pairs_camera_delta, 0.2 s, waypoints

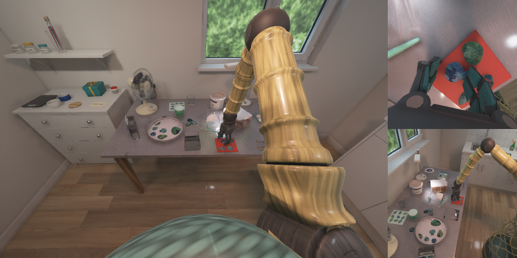R 225 81 982, -2 73 68, 50 60 -63, 63. Base. Head -24 42. Camera 1489, 0 -74 -67

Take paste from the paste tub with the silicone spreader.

position x=-8 y=-3 z=+7 rotation rx=+0.5 ry=-9.6 rz=-8.6 grip=-1 | base forward=+0 left=+0 turn_left=+0.0
